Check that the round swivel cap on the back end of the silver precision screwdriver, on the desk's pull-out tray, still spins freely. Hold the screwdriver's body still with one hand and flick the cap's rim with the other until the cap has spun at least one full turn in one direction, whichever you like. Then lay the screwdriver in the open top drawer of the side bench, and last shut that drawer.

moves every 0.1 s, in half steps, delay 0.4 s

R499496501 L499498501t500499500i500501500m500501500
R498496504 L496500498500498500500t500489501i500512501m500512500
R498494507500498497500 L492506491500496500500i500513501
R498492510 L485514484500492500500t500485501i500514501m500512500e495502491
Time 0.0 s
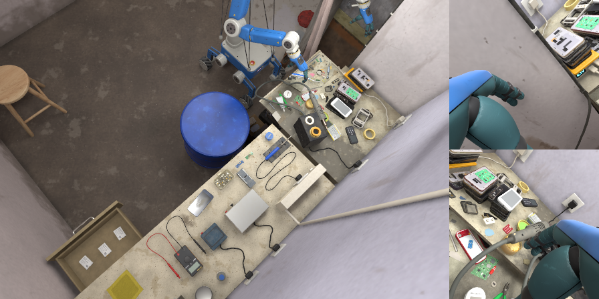C572 R623886486500600500570500429096t515488623i521606624m504606625e535862540 L719882560500600500430500571096t515512623i521394624m504394625e661863644

R495488513502496496500 L479522475500488500500t500487500i500512500m500512500e499500493
R495486515502496496500 L475526471500484500500t500487500i500511500m500512500e496500490
R495486515502496496500 L474528470499484499500t500488500i500510500m500512500e495500486
R495486515502496496500 L474528470499486499500t500488500i500511500m500512500e498498486
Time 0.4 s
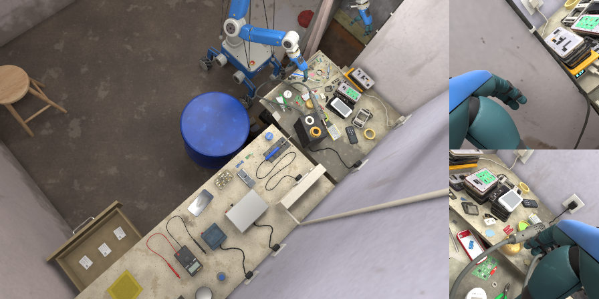C572 R623886487501600500571500429096t515488623i521606624m504606625e535862540 L718883559500600500428500570082t515502624i521406625m504404625e661863643

R495486515502496493500 L474528470500486500500t500490500i500512500m500512500e506496486
R497486514502496493500 L475526471500484500500t500491500i500512500m500512500e510494485
R495488515502496496500 L475528471500484500500t500491500i500506500m500511500e509494483
R495488515502496496500 L475528468500486500500t500492500i500506500m500505500e509492480
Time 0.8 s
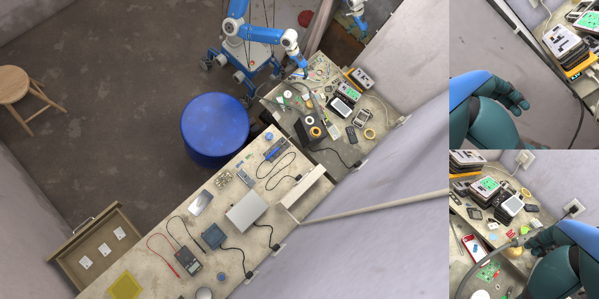C572 R623884490504600501573498431096t515488623i521606624m504606625e533862541 L713889553500600500421500561054t515487624i521419626m504418625e660863641

R497486517502496496500 L474528470499486501500t500497500m500504500e509490478
R497486514502496496500 L475526471497484500500t500501500i500502500m500501500e511490476
R495486515502496493500 L475528471499484499500t500495499i500505499m500503499e509488472
R495486515502496493500 L477528470500486500500t500499500i500501500m500501500e508488468
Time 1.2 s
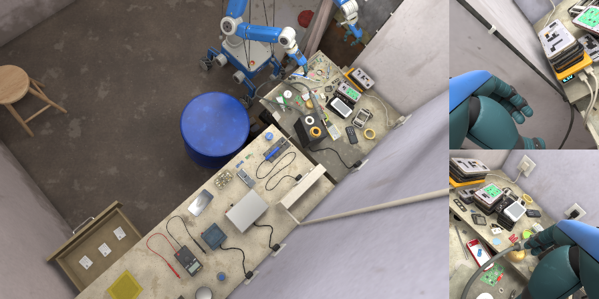C572 R622881493508600503575496433096t515488623i521606624m504606625e531862543 L708896546500600501415500552029t515476625i521431626m504432626e661862638

R495486515502496496500 L475526471500486500500t500498500e508486465
R497486517502496496500 L474528470500484500500i500498500m500499500e507486463
R497486517502496496500 L475528471500484500500e504484460
R497488517503496494500 L475528471500486500500e502484459
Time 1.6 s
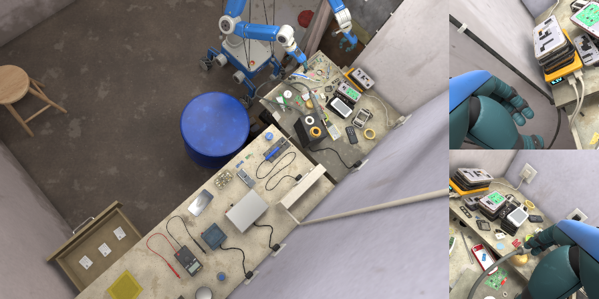C572 R622879496512599504576494436096t515488623i521606624m504606625e528862544 L703902539500600500409500542022t515473624i521436625m504435625e663860633

R497486517502496493500 L475526471499486501500e494484456
R497488514500496494500 L477524473499486501500e483488456
R497488514502496496500 L478522474500486500500e477488456
R497490511 L482518481500490500500
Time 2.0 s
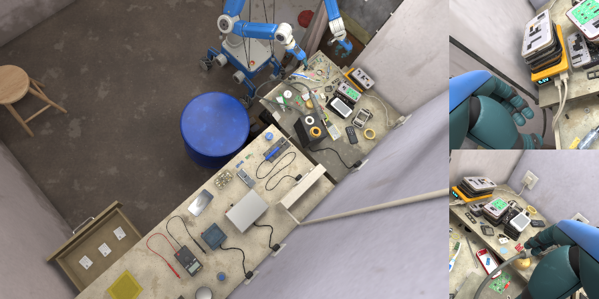C572 R621877499515599506578492438096t515488623i521606624m504606625e526862545 L698909532500600500405500532023t515472624i521435625m504434625e664857625

R498492510500498497500 L488510487500494500500
L494506494499496499500
hold
hold
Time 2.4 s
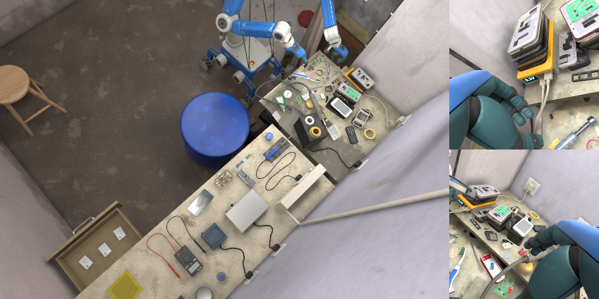C572 R621875501518598508579490440096t515488623i521606624m504606625e524862547 L693914526500600500402500522023t515472624i521435625m504434625e661854616

hold
R500496503
L500496503
R498492504 L501494504
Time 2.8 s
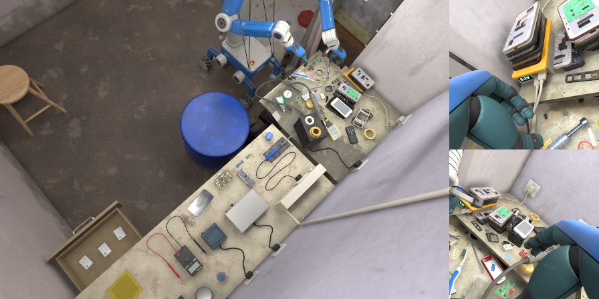C572 R620874502519598508580489440096t515488623i521606624m504606625e524862548 L692916525501600500402501520023t515472624i521435625m504434625e659854613

hold
R501494504
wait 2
R500498503 L500498503
R500506503e501508499 L500506503e501508499
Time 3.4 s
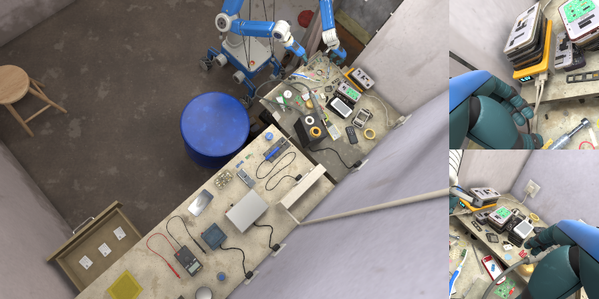C572 R620874502519598508580489440096t515488623i521606624m504606625e524862547 L692916525501600500402501520023t515472624i521435625m504434625e660854613

R500522503e501524499 L500520503e501522499
R500538503e501538499 L500536503e500536497
R500548503e500544503 L500548503e497542497
R500548503e500544503 L499548501e497542497
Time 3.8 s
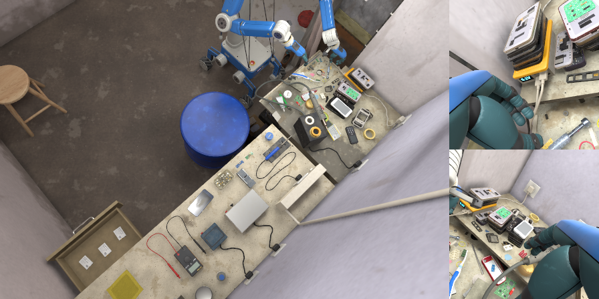C572 R621874502519598508580489440096t515488623i521606624m504606625e524862547 L692916525501600500402501520023t515472624i521435625m504434625e660854613

R500544503e500544500 L500544503e500542497
R500538503e503542497 L500538503e500542497
R500532503e503542494 L500532503e501542499
R500516503e504532493 L500516503e503532500
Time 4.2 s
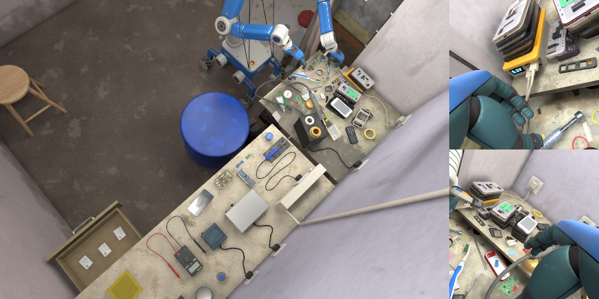C572 R620883502519598508580489440096t515488623i521606624m504606625e524869548 L692925525500600500402500520023t515472624i521435625m504434625e660860613

hold
hold
hold
hold
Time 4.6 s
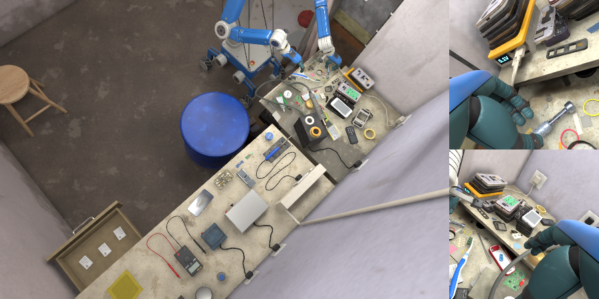C572 R620891502519598508580489440096t515488623i521606624m504606625e524878548 L692933525501600500402500520023t515472624i521435625m504434625e659869613

hold
hold
hold
L500500503
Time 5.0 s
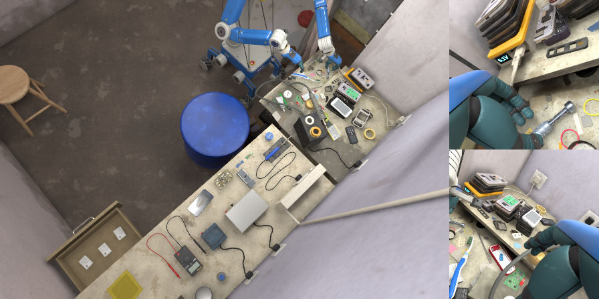C572 R620891502519598508580489440096t515488623i521606624m504606625e524879547 L692933525501600500402501520023t515472624i521435625m504434625e660871614

L500504503
L500508503500500503500
L500510500
L501508501
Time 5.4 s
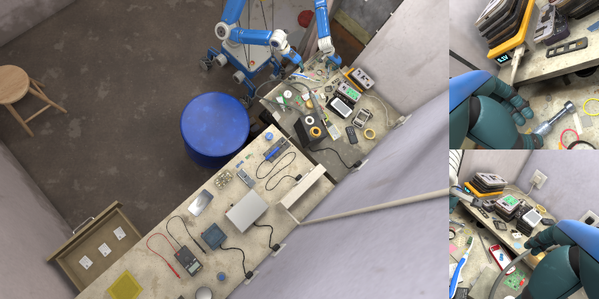C572 R620891502519598508580489440096t515488623i521606624m504606625e524879547 L692933525501600500402501520023t515472624i521435625m504434625e660871614

L500508503
L500508503
L500506503
L500504503
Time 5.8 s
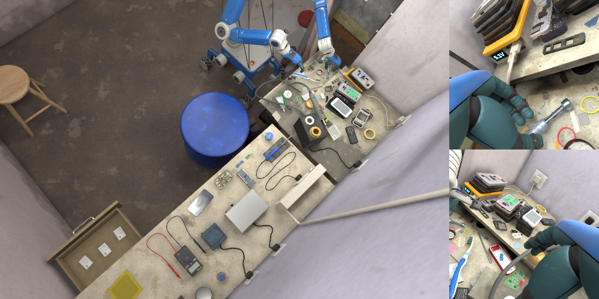C572 R620891502519598508580489440096t515488623i521606624m504606625e524879547 L692935525499600500402499520023t515472624i521435625m504434625e659871613

L500506503
L500506503
L501504501
L499504501
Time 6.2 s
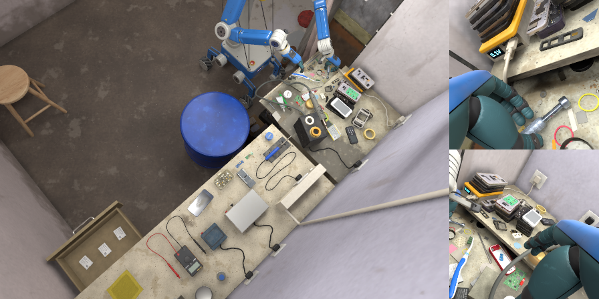C572 R620891502519598508580489440096t515488623i521606624m504606625e524879547 L692937525499600500402499520023t515472624i521435625m504434625e659871613

L499506501m500500501
L500498503
hold
hold
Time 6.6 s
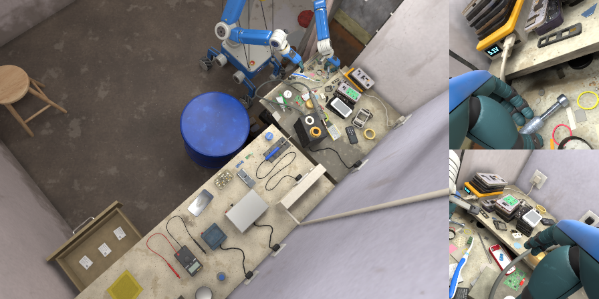C572 R620891502519598508580489440096t515488623i521606624m504606625e524879547 L692938525500600500402500520023t515472624i521435625m504435625e659871612

hold
hold
Lm499499501
Lt500495500i500504500m500505500
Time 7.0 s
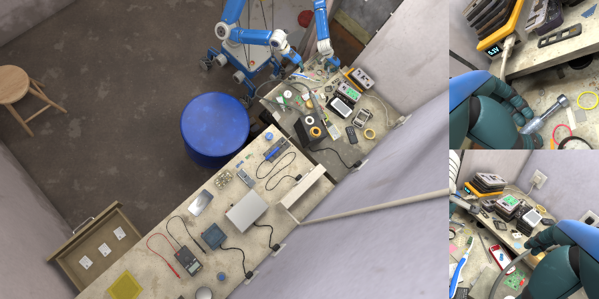C572 R620891502519598508580489440096t515488623i521606624m504606625e524879547 L692938525499600500402499520022t515472624i521435625m504435625e659871612

hold
Lt500495500i500505500m500505500
Lt500495500i500505500m500505500
Lt500495500i500505500m500504500
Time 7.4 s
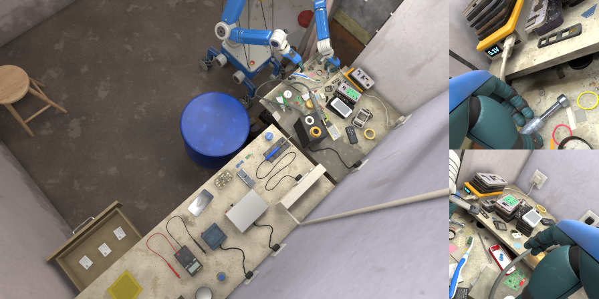C572 R620891502519598508580489440096t515488623i521606624m504606625e524879547 L692938525500600500402500520022t515472624i521435625m504435625e659871612

Lt500501500i500505500m500499500
Lt500495498i500502499m500501499
Lt501490497i500505498m500502499
Lt501483495i499509496m500506498
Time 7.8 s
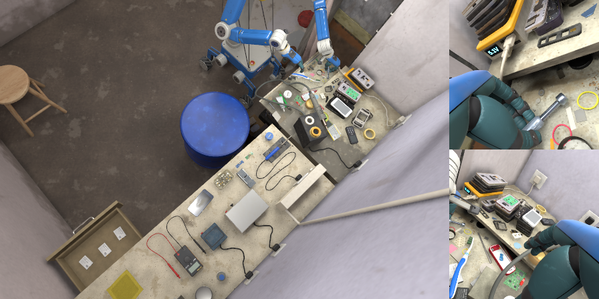C572 R620891502519598508580489440096t515488623i521606624m504606625e524879547 L692938525499600500402499520012t515467625i521440626m504442625e659871612

hold
L500494503
L500482503
L501464501i500509497
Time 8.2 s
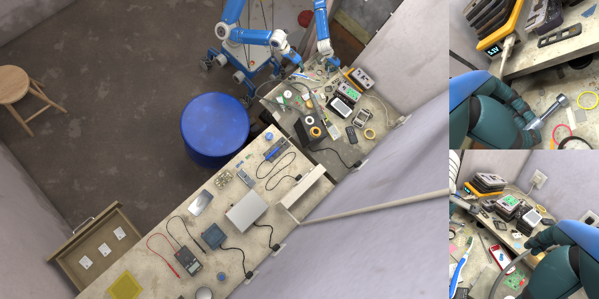C572 R620891502519598508580489440096t515488623i521606624m504606625e524879547 L692938525499600500402499520010t515467624i521441625m504442625e659871612

L501442501
L500424503
L496412504
L487406507
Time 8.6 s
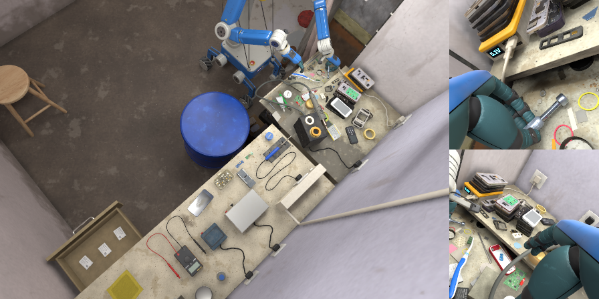C572 R621891502519598508580489440096t515488623i521606624m504606625e524879547 L692936525499600500402499520009t515466624i521442625m504442625e659871613

L473410512
L464422515e504500504
L466444513e503500503
L477466511
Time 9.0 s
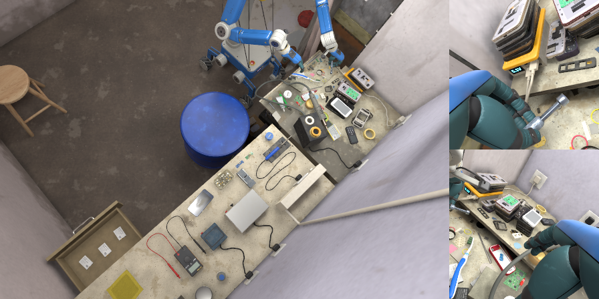C572 R621891502519598508580489440096t515488623i521606624m504606625e524879547 L692921525499600500402499520009t515466624i521442625m504442625e661871615

L490486507
L497494503
hold
hold
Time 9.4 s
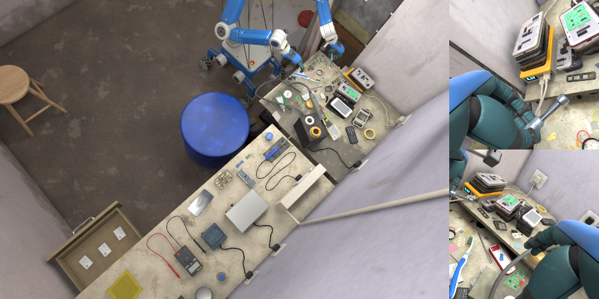C572 R620891502519598508580489440096t515488623i521606624m504606625e524879547 L685907528500600500402500520009t515466624i521442625m504442625e662872616

B499499500
B495494500
B488487499
B480479499
B474472499
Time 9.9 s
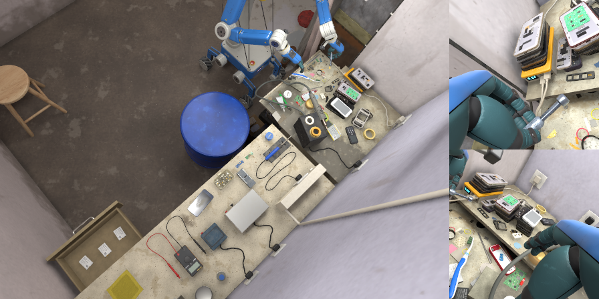C572 R620891502519598508580489440096t515488623i521606624m504606625e524879547 L684906528499600500402499520009t515466624i521442625m504442625e662872616

B468465499
B463459498
B458455498
B456453498
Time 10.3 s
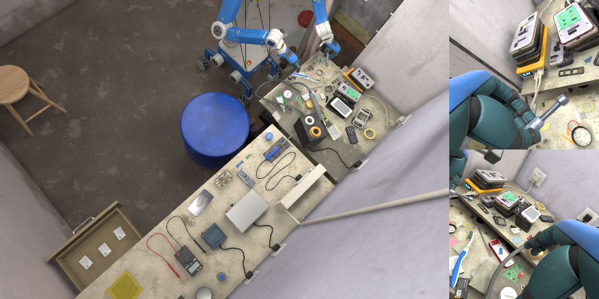C572 R613891503519598507580489440096t515488623i521606624m504606625e517879547 L677906528499600500402499520009t515466624i521442625m504442625e655872616

B453450498
B453450498
B453450498
B454451497
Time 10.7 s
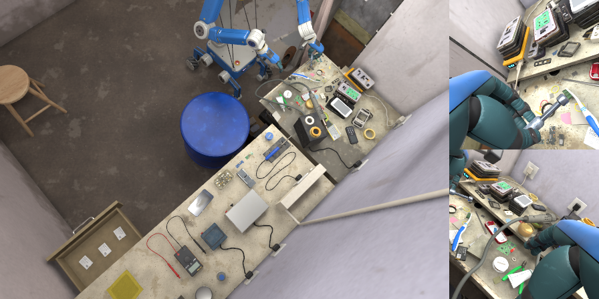C572 R587891501519598507579489440096t515488623i521606624m504606625e494879547 L651906526499600500402499521009t515466624i521442625m504442625e633872614

B456453497
B460457498
B466463499
B471468499
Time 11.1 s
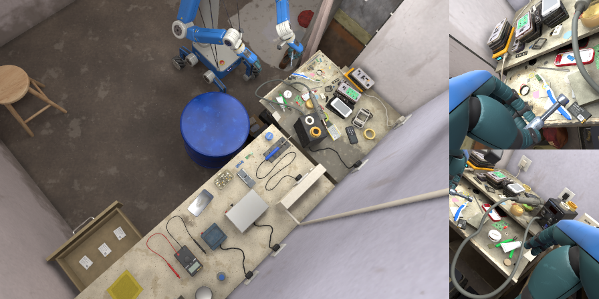C572 R557891500519598507579489439096t515488623i521606624m504606625e465879546 L621906525499600500402499521009t515466624i521442625m504442625e603872614

B477475499
B483482499
B491490499
hold
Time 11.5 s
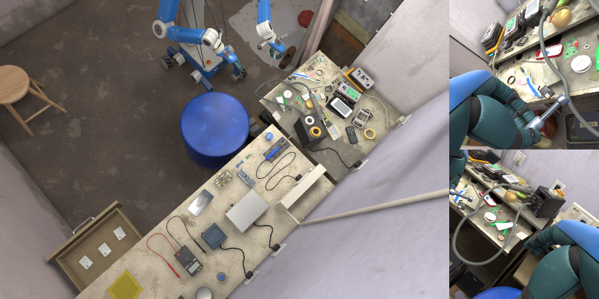C572 R532891499520598507578489439096t515488623i521606624m504606625e439879546 L596905524500600500402500522009t515466624i521442625m504442625e578872613

B500496500
B500491500
B500483500
B500477500
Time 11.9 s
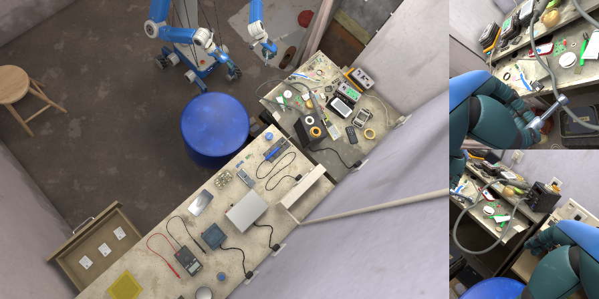C572 R522891499520598507578489439096t515488623i521606624m504606625e428880546 L587905523500600500402500522009t515466624i521442625m504442625e567872612

B500471500
Lt502485495 B500467500
B500462501
B500457501
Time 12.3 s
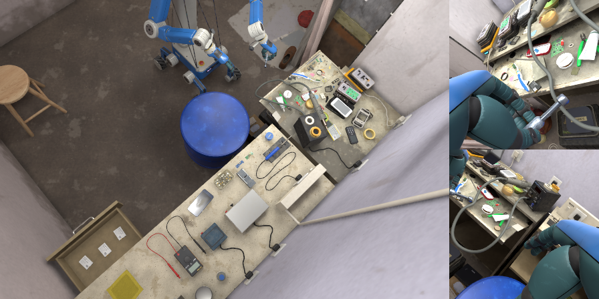C572 R521891497519598507578489439096t515488623i521606624m504606625e425879544 L586906521499600500402499522009t515466624i521442625m504442625e565872610

B500453500
B500449500
B500443500
B500440500
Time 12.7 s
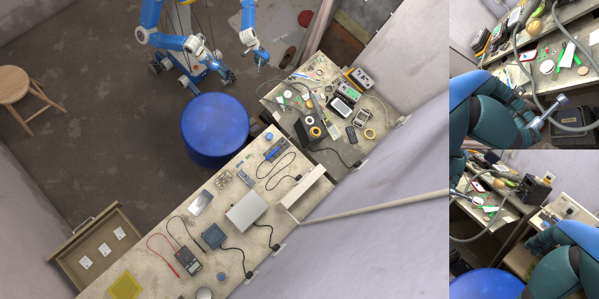C572 R510891486519598507578489439096t515488623i521606624m504606625e415879534 L574906510499600500402499522009t515466624i521442625m504442625e554872600

B500436500
B500434501
B500431501
B500429500
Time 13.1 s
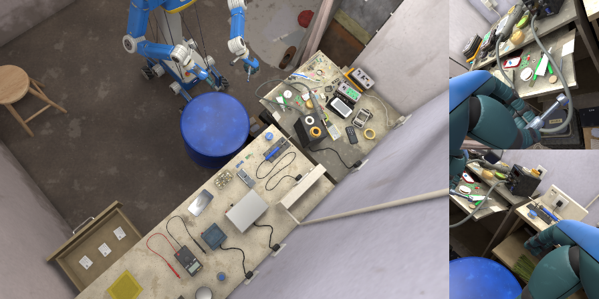C572 R494891471519598507578489439096t515488623i521606624m504606625e400879520 L558906495499600500402499522009t515466624i521442625m504442625e539872586

B500426500
B500425500
B500424500
B500423500
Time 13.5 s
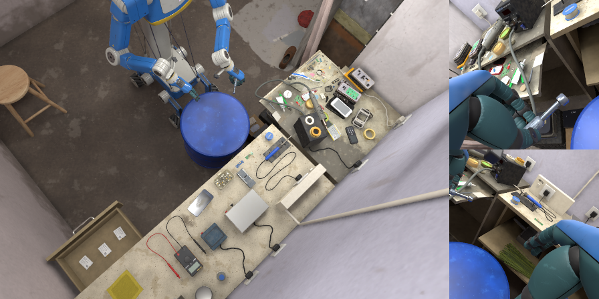C572 R473891451519598507578489439096t515488623i521606624m504606625e380879500 L537906475499600500402499522009t515466624i521442625m504442625e519872567

B501424501
B501424501
B500425500
B499427500
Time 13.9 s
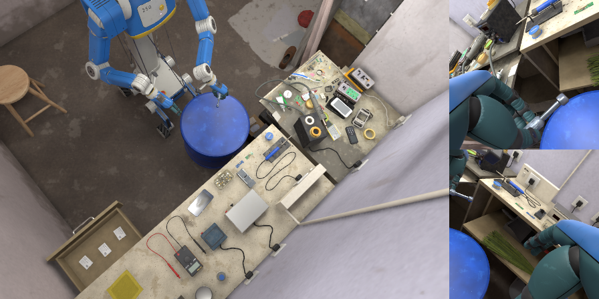C572 R450891429519598507578489439096t515488623i521606624m504606625e357879478 L514906453499600500402499522009t515466624i521442625m504442625e496872545

B500428500
B500429501
B500432500
B500436500
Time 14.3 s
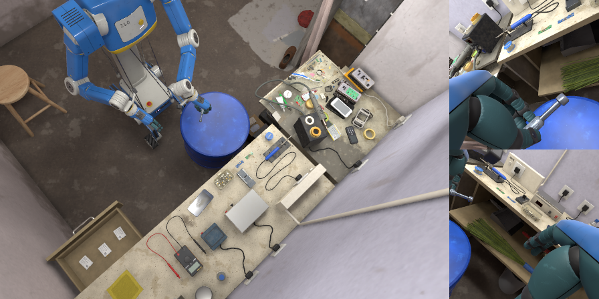C572 R427891406519598507578489439096t515488623i521606624m504606625e334879456 L491906431499600500402499522009t515466624i521442625m504442625e473872522

B500438500
B500442501
B500446500
B500451500
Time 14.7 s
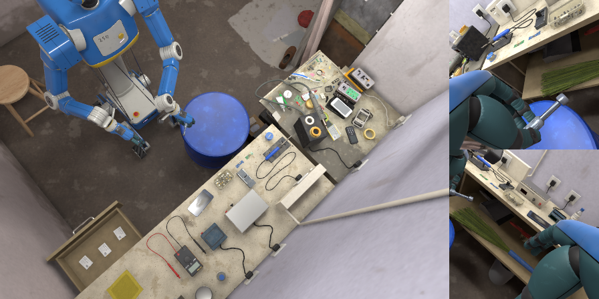C572 R405891386519598507578489439096t515488623i521606624m504606625e312879435 L470906410499600500402499522009t515466624i521442625m504442625e451872502

B500455500
B500460500
B500465500
B500471500
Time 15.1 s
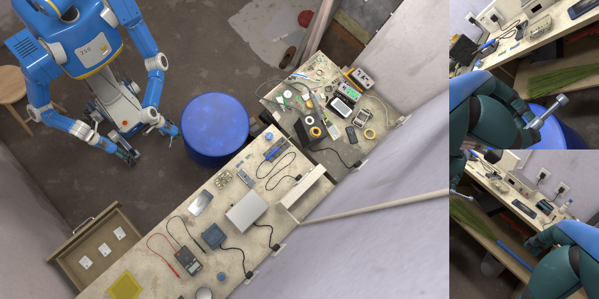C572 R388891370519598507579489439096t515488623i521606624m504606625e294879418 L452906394499600500402499522009t515466624i521442625m504442625e433872485

B500477500
B500482500
B500487500
B500493500
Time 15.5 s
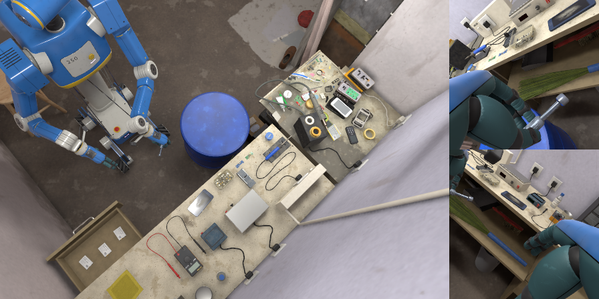C572 R376891358519598507579489439096t515488623i521606624m504606625e282879406 L440906383499600500402499521009t515466624i521442625m504442625e421872473

B503498498
B510501492
B520501482
B530501473
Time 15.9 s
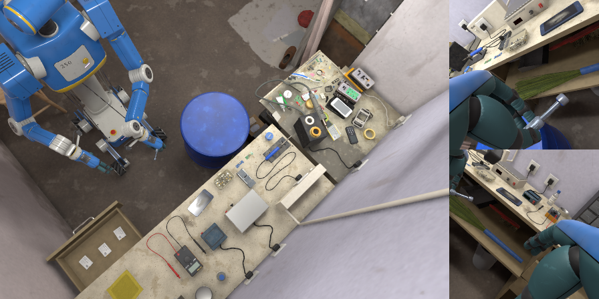C572 R371891353519598507579489439096t515488623i521606624m504606625e276879400 L436906378499600500402499521009t515466624i521442625m504442625e415872467

B540500464
B550500456
B557500450
B562500444
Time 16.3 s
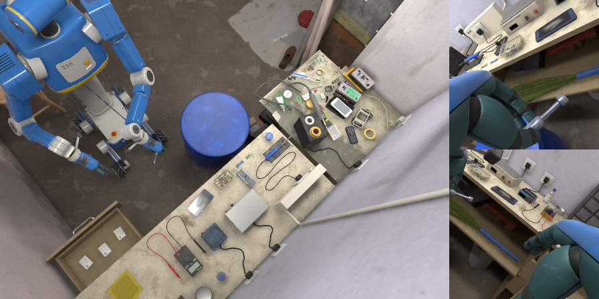C572 R371890349520598506576489436096t515488623i521606624m504606625e277879399 L436905371499600500403499525009t515466624i521442625m504442625e417872462

B566499440
B568499438
B570499437
B568499439
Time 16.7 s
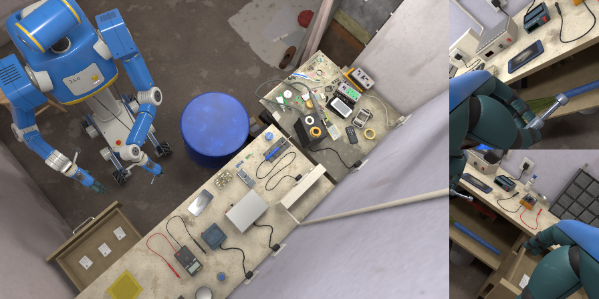C572 R368891328520598504567489427096t515488623i521606624m504606625e281879391 L435906341499600500407499538009t515466624i521442625m504442625e428872436

B566499440
B561500445
B556500450
B549500456
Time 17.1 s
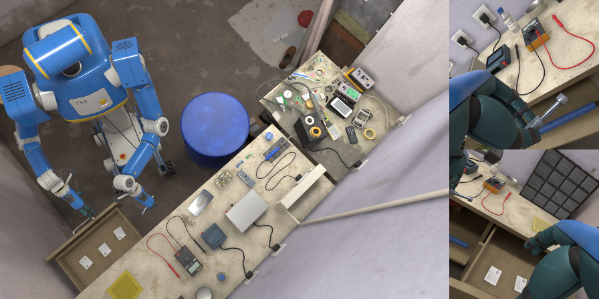C572 R359891301521598500553489416096t515488623i521606624m504606625e285879380 L428906302499600500416499554009t515466624i521442625m504442625e438872397

B540500464
B529501473
B519500483
B508500492
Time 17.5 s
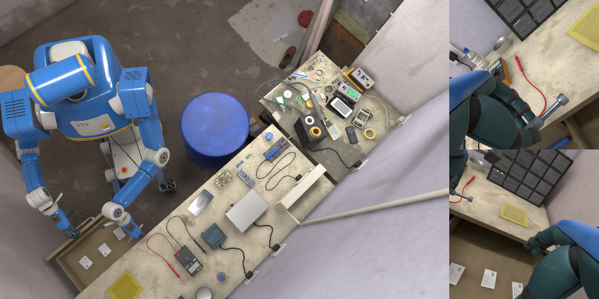C572 R348891279520598497539489408096t515488623i521606624m504606625e287879369 L416906269499600501425499567009t515466624i521442625m504442625e440872361

hold
hold
hold
hold
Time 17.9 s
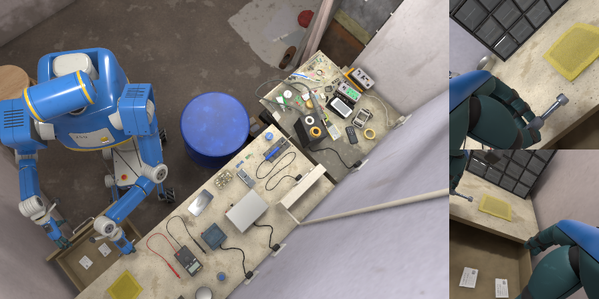C572 R341891270520598496532489406096t515488623i521606624m504606625e287879363 L408906255499600501430499572009t515466624i521442625m504442625e439872342

hold
hold
hold
hold
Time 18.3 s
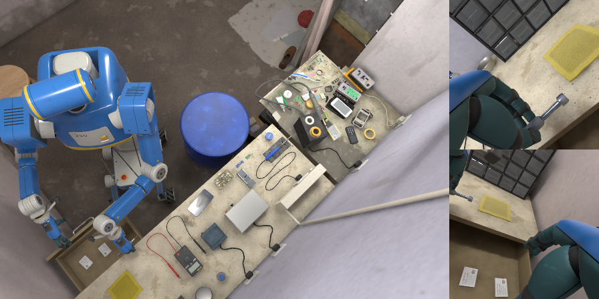C572 R341891271520598495532489406096t515488623i521606624m504606625e287879363 L408906256499600500430499572009t515466624i521442625m504442625e439872342

Rt504502501i500502499
Rt531521502i501510496m500507499
Rt556551491i503526485m500518496
Rt556579471i505534477m500532489
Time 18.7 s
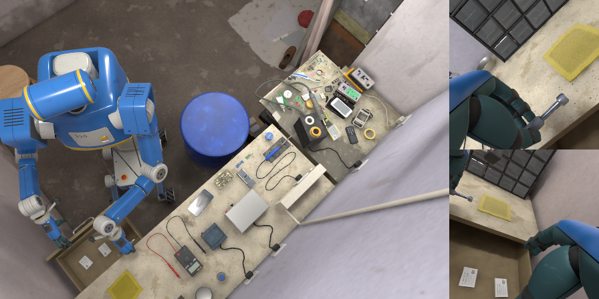C572 R341891271520598495532489406096t515488623i521606624m504606625e287879363 L408906256499600500430499572009t515466624i521442625m504442625e439872342

Rt522591454i505529477m500538480
Rt491571459m500525485
Rm500513489
Rt488514492i499500500
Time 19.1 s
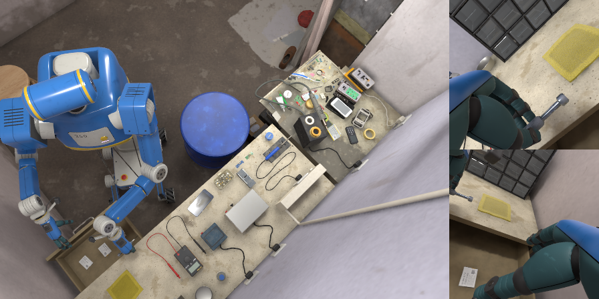C572 R341891271520598495532489406088t557516622i523621617m504618623e287879363 L408906256499600500430499572009t515466624i521442625m504442625e439872342

Rt493499503i494480516m500483512
Rt492483510i490447528m500438520
Rt482468511i491421523m501403493
Rt472457503i497431509m502414459
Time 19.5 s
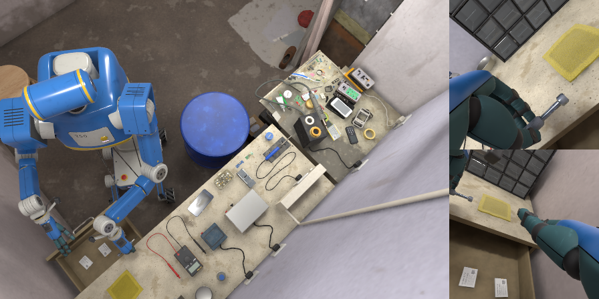C572 R341891271520598495532489406032t563598577i527641600m504649606e287879363 L408906256499600500430499572009t515466624i521442625m504442625e439872342

Rt470460496i500461499m503452453
Rt479473494m502487472
Rt489487496i500496499
Rt496496497i500496499m500500495
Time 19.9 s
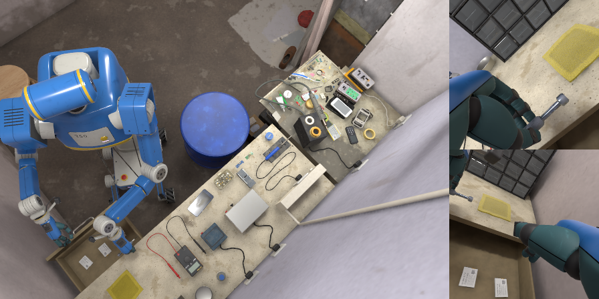C572 R341891271520598495532489406000t548580588i516578629m504570618e287879363 L408906256499600500430499572009t515466624i521442625m504442625e439872342

R507498502499498499500t498498499i500496499 L501498507499502501500
R521498502497494494500t498498499 L501498516496510501500
R537500504496490487500i500497499 L499496531493518501500e536514529
R554500504495486483500t498499498 L499492548489528503500e555518544
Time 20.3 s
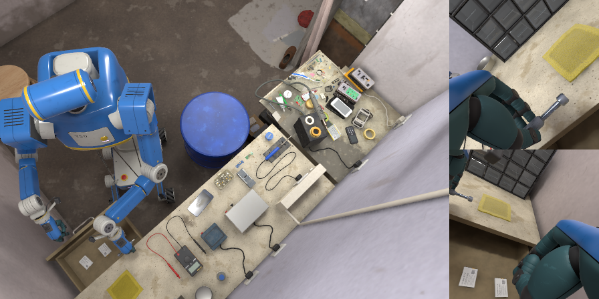C572 R341891271520598495532489406000t524546583i517553626m506543578e287879363 L408906256499600500430499572009t515466624i521442625m504442625e439872342

R566500506493482479500 L497494561486534505500e564520558
R572500506492480477500 L495494565486536505500
R572502506492480474500 L494494564486536505500
R569502506492482474500 L494494561486536505500
